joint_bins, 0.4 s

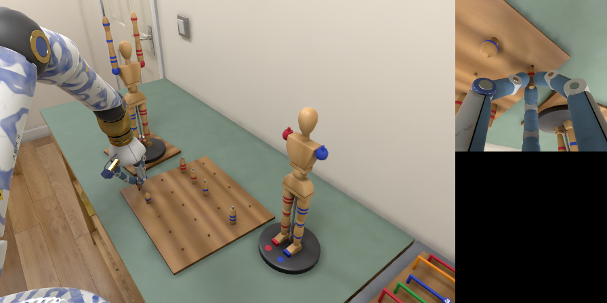R joints -54 47 -2 89 -3 35 -42, 412 442 51, 14 10 -98, -13 99 8, 8, tips 0 -11 146, 11 6 146, -11 6 146. Torso joints 590. Base. Camera 204 -283 624, 48 67 -56, 81 -59 -1

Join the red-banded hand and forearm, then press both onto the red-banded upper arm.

152 127 134 110 129 148 106 0 128 126 129 130 129 130 126 129 130 128 128 128 128
